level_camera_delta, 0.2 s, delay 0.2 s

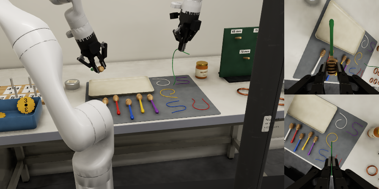R 162 309 1139, -16 98 11, 78 6 62, 1. L -179 371 1074, 27 93 25, 77 -37 53, 24. Camera 1348, -1 42 91, 100 1 0

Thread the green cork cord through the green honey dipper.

R468475501505503508499 L514484497531553514476
